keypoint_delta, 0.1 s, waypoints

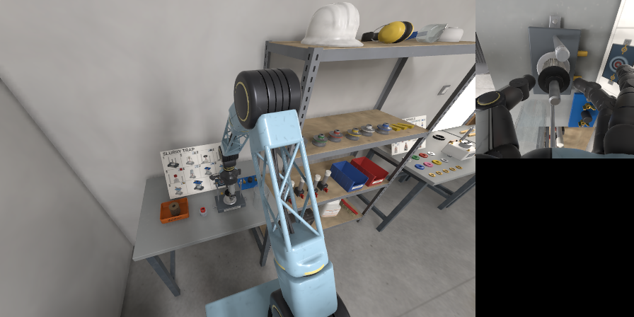R -48 747 662, -1 100 3, -29 -3 96, 66, tips 0 -46 176, 30 106 170, 0 43 178, -30 107 170. Camera 1657, 0 61 79, 100 0 0

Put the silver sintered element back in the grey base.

R498484499501499495499499504t500498500i500508494m500502500r500508494
